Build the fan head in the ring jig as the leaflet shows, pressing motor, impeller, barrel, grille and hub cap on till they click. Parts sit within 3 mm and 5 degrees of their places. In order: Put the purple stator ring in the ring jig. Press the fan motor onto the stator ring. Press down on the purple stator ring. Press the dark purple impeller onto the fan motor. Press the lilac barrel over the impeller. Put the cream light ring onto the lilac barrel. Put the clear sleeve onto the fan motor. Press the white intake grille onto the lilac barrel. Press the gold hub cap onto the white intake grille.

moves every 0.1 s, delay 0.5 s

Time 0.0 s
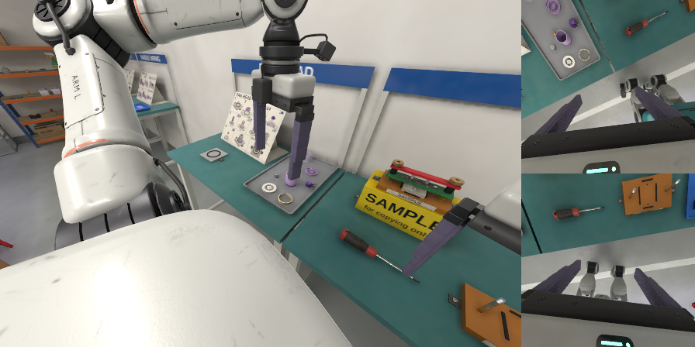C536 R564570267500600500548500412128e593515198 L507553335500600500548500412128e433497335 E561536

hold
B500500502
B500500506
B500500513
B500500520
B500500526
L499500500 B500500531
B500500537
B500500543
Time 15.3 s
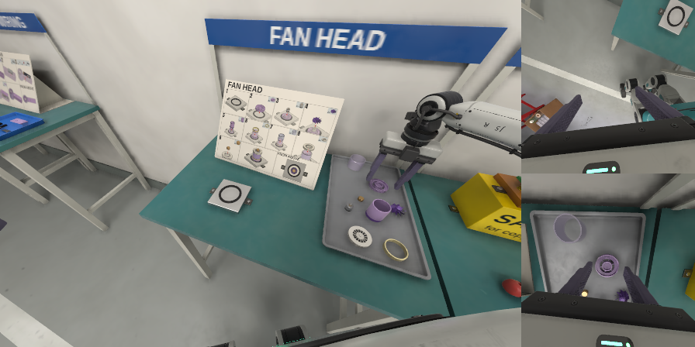C545 R604613351500600500589500455075e624538278 L401550272500600500599500517128e377494202 E490545

R500499500500500500474
hold
R500500500
hold
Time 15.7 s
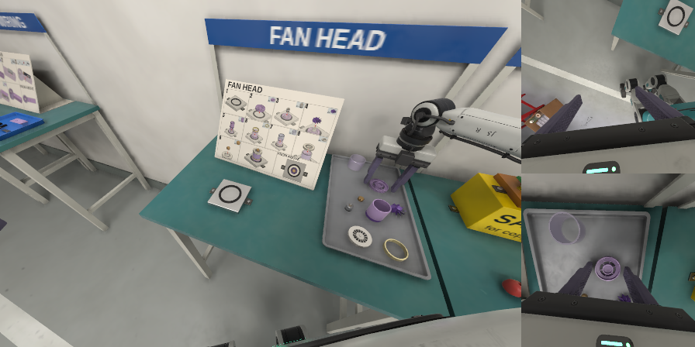C545 R603616351500600500589500455075e624539279 L401550272500600500599500517128e377494202 E490545

hold
hold
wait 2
R499491499
R495483497
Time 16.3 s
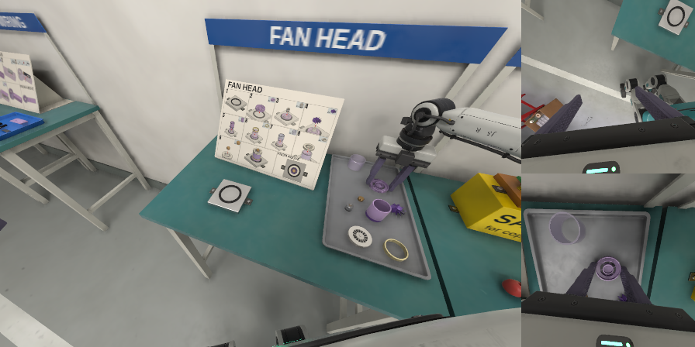C545 R603616351500600500589500455059e624539279 L401550272500600500599500517128e377494202 E490545

R480482492
R465485486
R456488482499501500500
R451492480
R448494482
R447496484e488495514
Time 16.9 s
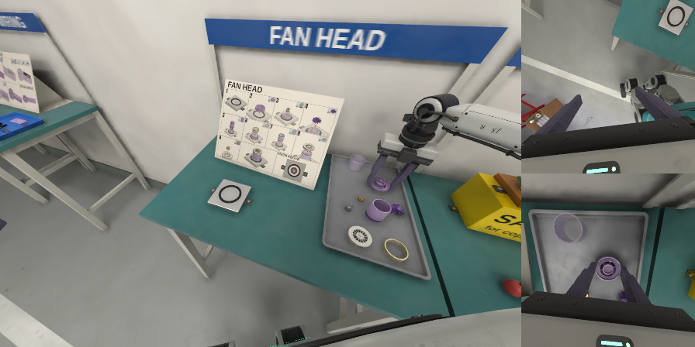C545 R602613350500600500589500455059e624538278 L401550272500600500599500517128e377494202 E490545

R447497486
R447497487500501501500
R446498489
R446499492
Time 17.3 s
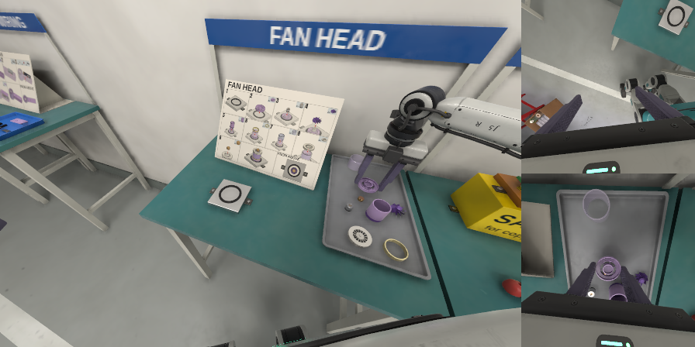C545 R584607343501600500589499454059e623537279 L401550272500600500599500517128e377494202 E490545

R445500494
R445500495500501501500
R445500497e462497525
R445500499e457496524
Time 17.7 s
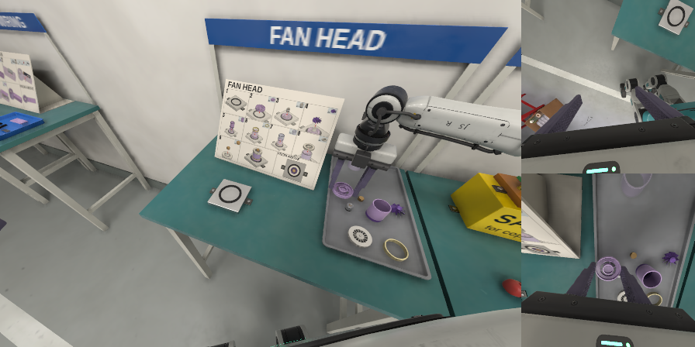C545 R560605336501600500588500453059e617535287 L401550272500600500599500517128e377494202 E490545

R445501502500501500500
R446502504
R446502505
R446502507
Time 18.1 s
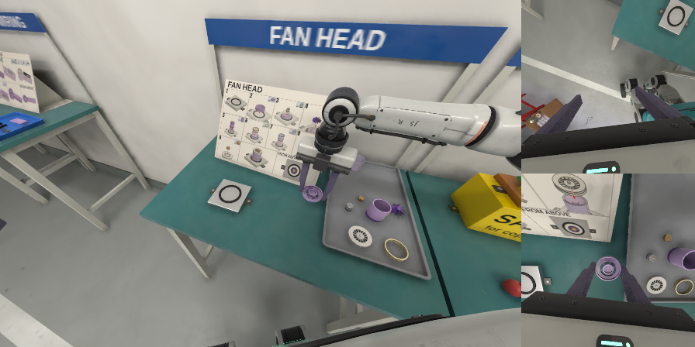C545 R536605333500600500588500452059e603536300 L401550272500600500599500517128e377494202 E490545

R446503509
R447504511501501501500
R451505512
R458506512
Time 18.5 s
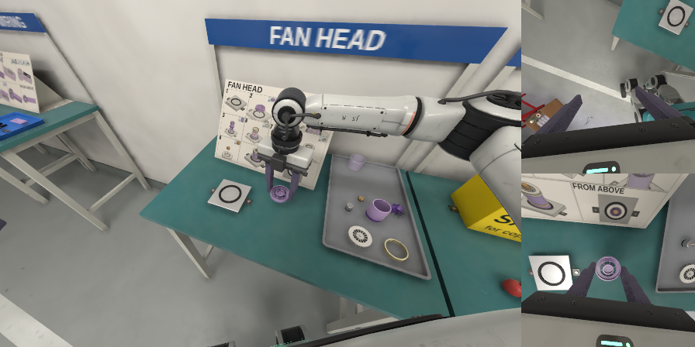C545 R511606334501600499587499451059e582535310 L401550272500600500599500517128e377494202 E490545

R474509508
R489510505
R497507503
hold
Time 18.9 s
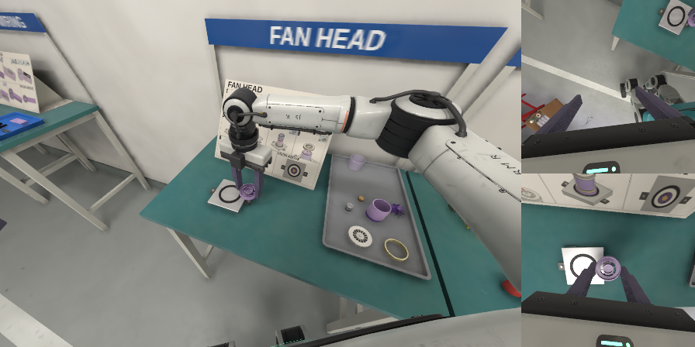C545 R487607337501600499587499450059e557536313 L401550272500600500599500517128e377494202 E490545

hold
R501500501
hold
hold
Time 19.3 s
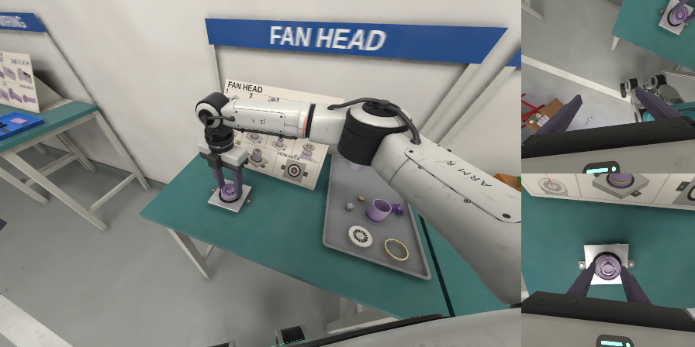C545 R475611341501600500587499450059e543539311 L401550272500600500599500517128e377494202 E490545

R500501500506500496500
R500502501512500493500
R499503499509500495500
R498503498501500500500
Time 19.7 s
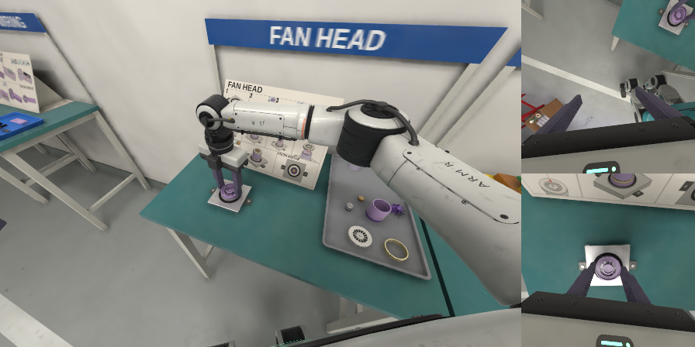C545 R474611341500600500587500450059e543539311 L401550272500600500599500517128e377494202 E490545

R499504499493500504500
R500504500489500506500
R500503500492500505500
hold
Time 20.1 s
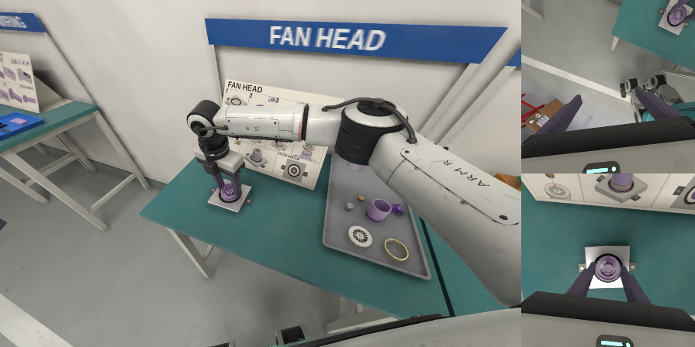C545 R474612341506599511587500450059e541538311 L401550272500600500599500517128e377494202 E490545

hold
hold
hold
R500501500500500500514
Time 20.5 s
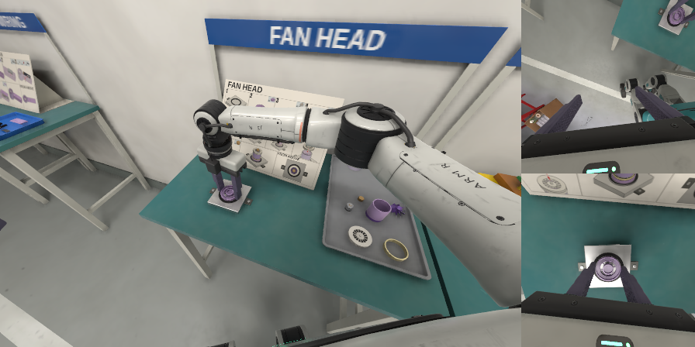C545 R474614341501600501587500450059e542540311 L401550272500600500599500517128e377494202 E490545

hold
hold
R500500500
hold
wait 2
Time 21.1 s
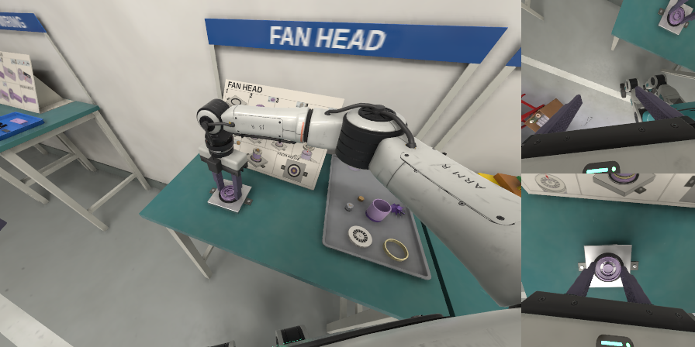C545 R474614341500600500587500450059e543540311 L401550272500600500599500517128e377494202 E490545

hold
R501493500
R503486499500500500494
R515487498
R529491496500500500485
R541492495
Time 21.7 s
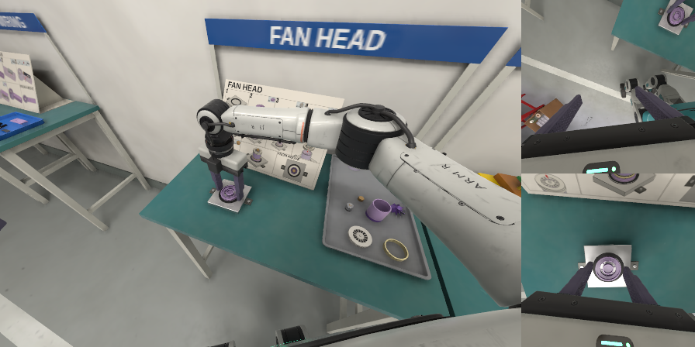C545 R474614341500600500587500450073e543540311 L401550272500600500599500517128e377494202 E490545

R548493493499500500480
R552495493499500499500
R553497493499500499491
R553498493
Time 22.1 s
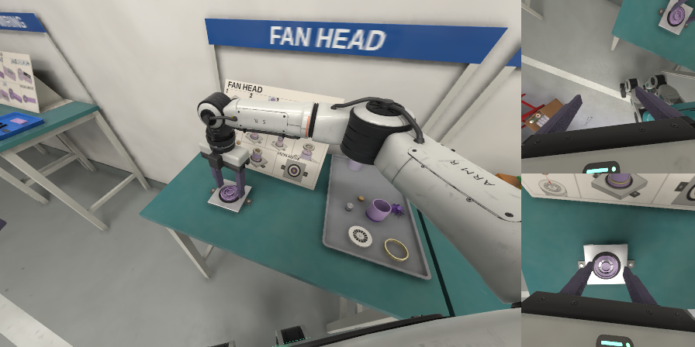C545 R477609340500600500587500450073e547538312 L401550272500600500599500517128e377494202 E490545

R553498493499500499493e549494486
R553498492
R552498492
R553499493
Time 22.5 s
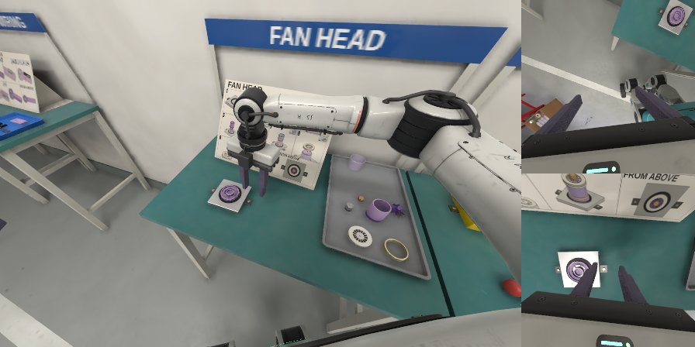C545 R497606338500600500587501450050e568536312 L401550272500600500599500517128e377494202 E490545

R553500493
R552501493
R552501493
R552502493
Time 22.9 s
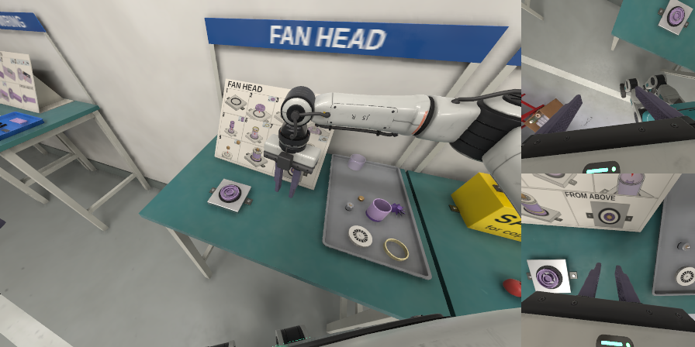C545 R521605334500600500587500450034e591534306 L401550272500600500599500517128e377494202 E490545

R550503493500500500500
R540505494
R527507496
R513505499
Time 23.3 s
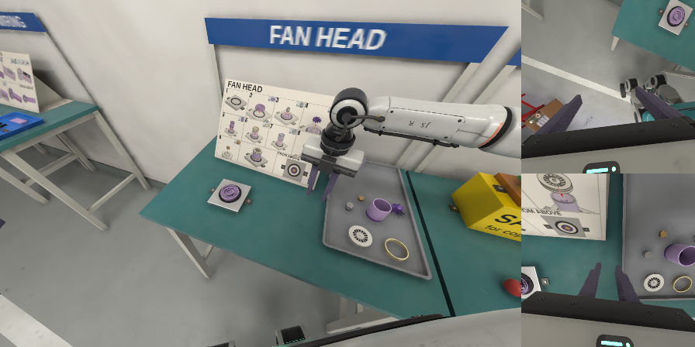C545 R544605331500600500587500450034e610535294 L401550272500600500599500517128e377494202 E490545

R504502500
hold
hold
hold
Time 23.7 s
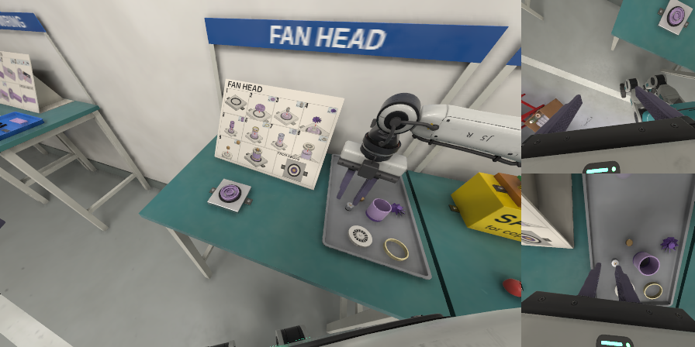C545 R565606328499600500587501450034e623536280 L401550272500600500599500517128e377494202 E490545

R499507500
R499513500
R499516500e499500503
R500514500
R500508500
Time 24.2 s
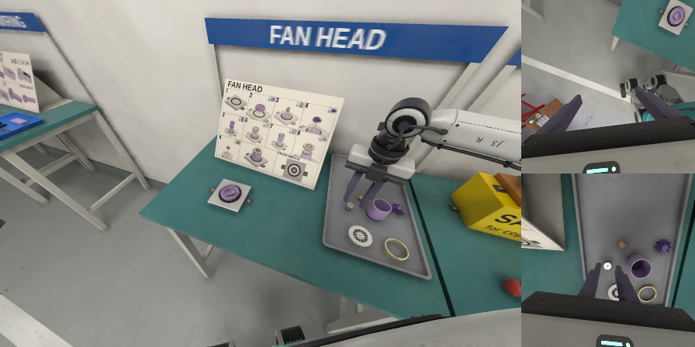C545 R569608328500600500587500450034e625537277 L401550272500600500599500517128e377494202 E490545

hold
hold
R500499500500500500466
hold
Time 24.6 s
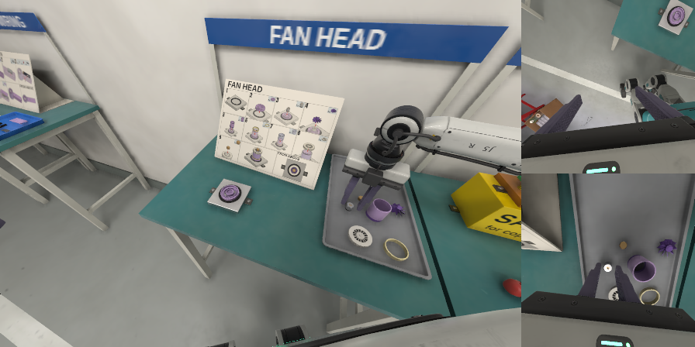C545 R568613327500600500587500450034e624538278 L401550272500600500599500517128e377494202 E490545

hold
hold
hold
hold
hold
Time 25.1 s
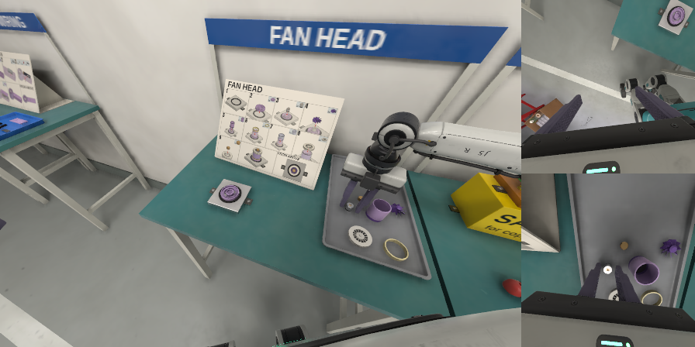C545 R569615327500600500587500450034e624538278 L401550272500600500599500517128e377494202 E490545

hold
R499493500
R496486501
R484486502
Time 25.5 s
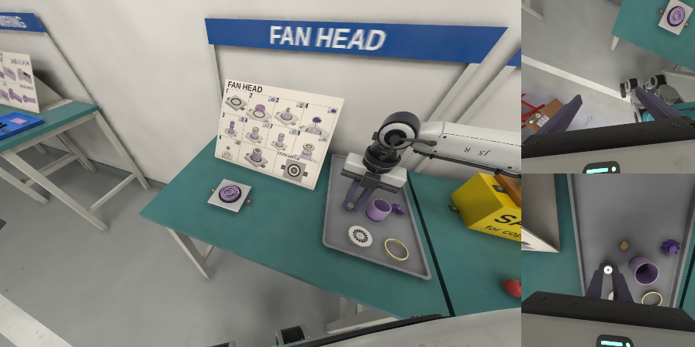C545 R569615328500600500587500450019e624538278 L401550272500600500599500517128e377494202 E490545

R469489504
R457492506
R450493507
R447495507
R446496507e461495532
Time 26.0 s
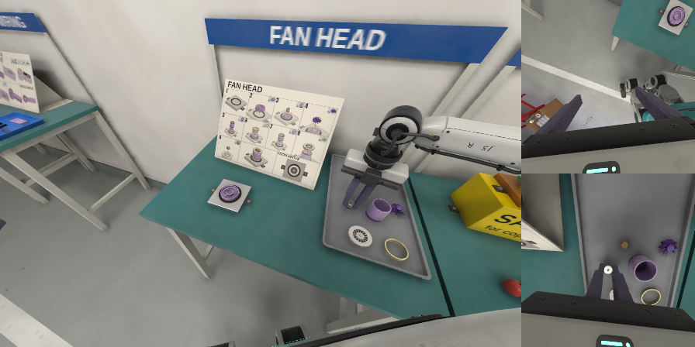C545 R567611328500600500586500450019e624537278 L401550272500600500599500517128e377494202 E490545

R446496508
R447496508
R447497507
R447498507
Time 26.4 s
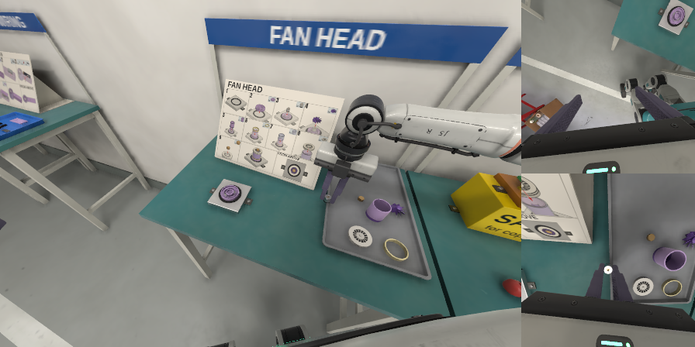C545 R547607331500600500587499450019e614536291 L401550272500600500599500517128e377494202 E490545

R446498507
R446498508
R446499508
R447501508
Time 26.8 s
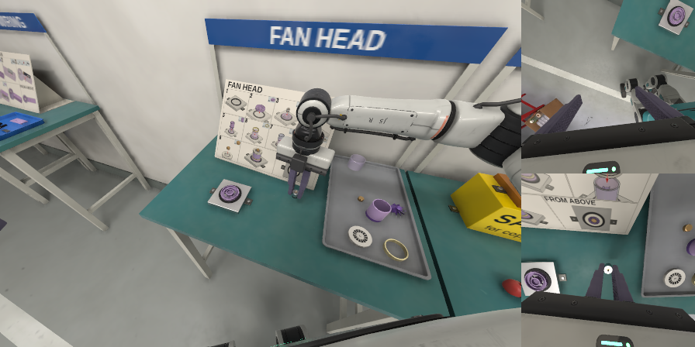C545 R523606334500600499586499450019e595535304 L401550272500600500599500517128e377494202 E490545

R448502508
R452503507
R466506505
R481508504
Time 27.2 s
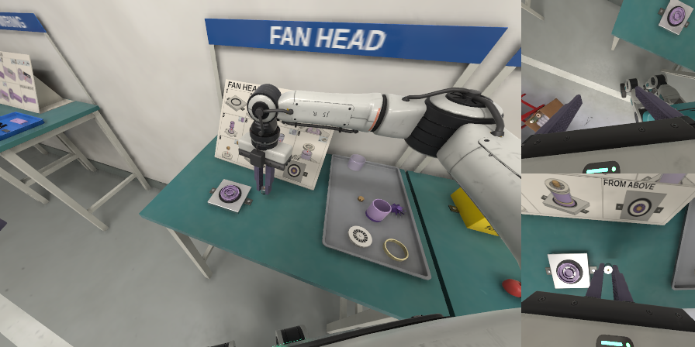C545 R499605337501600499587499450019e572535312 L401550272500600500599500517128e377494202 E490545

R492506503
hold
hold
hold
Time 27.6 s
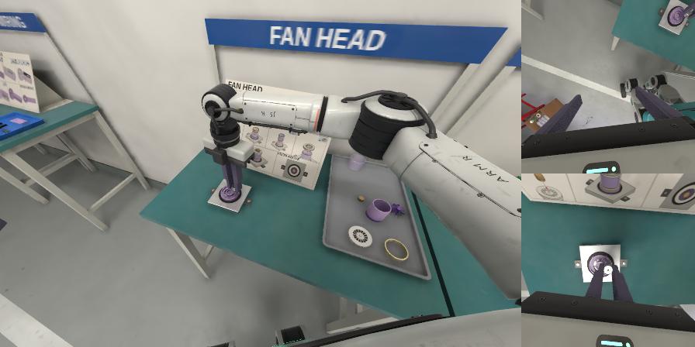C545 R477606340501600499587499450019e548536312 L401550272500600500599500517128e377494202 E490545

R500501501
R500502501
R500506500
R500510500
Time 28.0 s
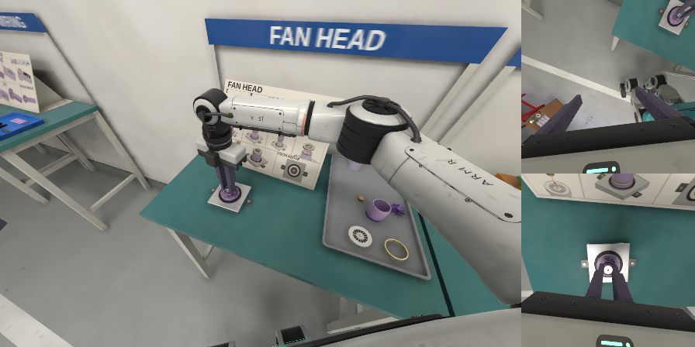C545 R474608341500600500587500450019e543538311 L401550272500600500599500517128e377494202 E490545

R500511500
R500510500
R500513500
R500515500
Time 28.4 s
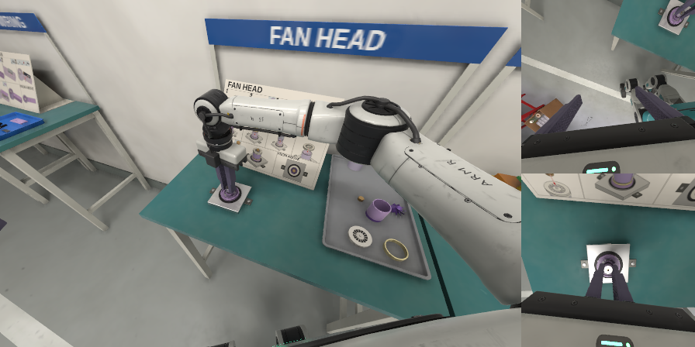C545 R474609341500600500587500450019e543538311 L401550272500600500599500517128e377494202 E490545

R500515500
hold
hold
R500507500
